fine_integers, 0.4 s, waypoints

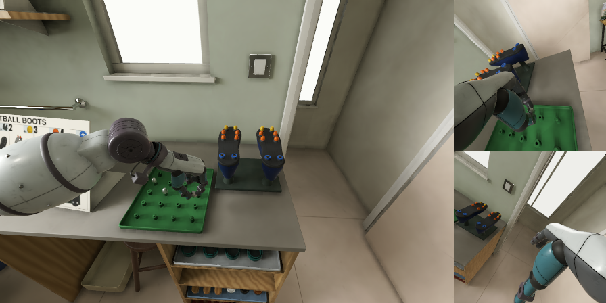R 469 -433 469, 0 0 -100, 100 0 0, 119, tips 21 -14 152, 30 130 154, 6 130 155. L 615 133 78, 1 -1 -100, -51 86 -1, 2, tips 21 -42 152, 25 -74 154, 9 -56 78. Base. Head 3 36. Camera 244 5 514, 81 4 -59, 5 -100 0
46924,-43266,46922,22188,22199,-13,11900,2128,-1360,15190,2995,12960,15360,574,13026,15451,61519,13287,7844,-8364,30239,-175,206,2092,-4244,15229,2450,-7387,15391,870,-5593,7832,0,0,0,528,6278

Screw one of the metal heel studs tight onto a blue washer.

46881,-43289,46930,22214,22216,2,11900,2124,-1353,15192,2996,12954,15362,572,13022,15453,61582,13044,18241,-14985,27544,-175,0,2358,-5851,14692,2685,-5837,14838,871,-5596,7819,-21,68,-10,567,6278
